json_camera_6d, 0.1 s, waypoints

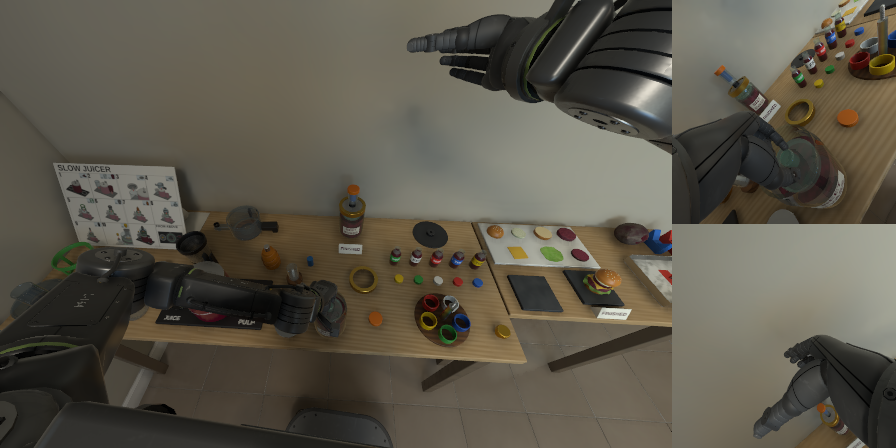R 118 -218 293, -78 -35 53, 63 -51 59, 81, tips 13 -10 103, 18 89 104, 3 90 105, -11 90 102, -24 88 86. L -17 215 643, 7 68 73, -39 69 -61, 16, tips 12 -20 105, 12 -59 105, 5 -37 61, -9 -34 54, -18 -32 49. Camera 749, 0 -66 -75
{"right": {"position": [0.118, -0.218, 0.293], "rotation": [-0.063, -0.788, -0.612, 0.627, -0.508, 0.590], "gripper": 0.081, "thumb": [0.013, -0.010, 0.103], "index": [0.018, 0.089, 0.104], "middle": [0.003, 0.090, 0.105], "ring": [-0.011, 0.090, 0.102], "little": [-0.024, 0.088, 0.086]}, "left": {"position": [-0.017, 0.215, 0.643], "rotation": [0.918, 0.246, -0.312, -0.391, 0.690, -0.609], "gripper": 0.016, "thumb": [0.012, -0.020, 0.105], "index": [0.012, -0.059, 0.105], "middle": [0.005, -0.037, 0.061], "ring": [-0.009, -0.034, 0.054], "little": [-0.018, -0.032, 0.049]}}

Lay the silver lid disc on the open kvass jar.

{"right": {"position": [0.118, -0.218, 0.293], "rotation": [-0.063, -0.788, -0.613, 0.627, -0.509, 0.589], "gripper": 0.081, "thumb": [0.013, -0.010, 0.103], "index": [0.018, 0.089, 0.104], "middle": [0.003, 0.090, 0.105], "ring": [-0.011, 0.090, 0.102], "little": [-0.024, 0.088, 0.086]}, "left": {"position": [-0.027, 0.196, 0.620], "rotation": [0.922, 0.239, -0.306, -0.383, 0.694, -0.610], "gripper": 0.016, "thumb": [0.012, -0.020, 0.105], "index": [0.012, -0.059, 0.105], "middle": [0.005, -0.037, 0.062], "ring": [-0.009, -0.034, 0.055], "little": [-0.017, -0.032, 0.049]}}
